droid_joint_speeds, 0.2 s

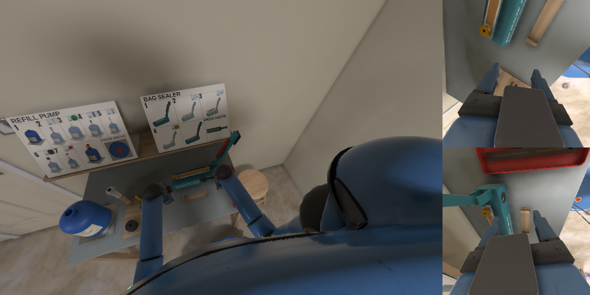R joints -13 -8 110 0 -84 102, 446 -129 168, 30 7 -95, -95 -1 -30, 70. L joints -12 -5 107 0 -84 -68, 466 138 168, 30 -6 -95, -94 -20 -29, 70. Torso joints 830. Base. Camera 101 -26 967, 56 -21 -80, -35 -94 0

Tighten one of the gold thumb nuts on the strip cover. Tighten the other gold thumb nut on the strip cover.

[0.01, 0.02, -0.02, 0.00, 0.00, 0.00, 0.25, 0.00, 0.02, -0.03, 0.00, 0.00, 0.00, 0.25, 0.000, 0.000, 0.000, 0.00]
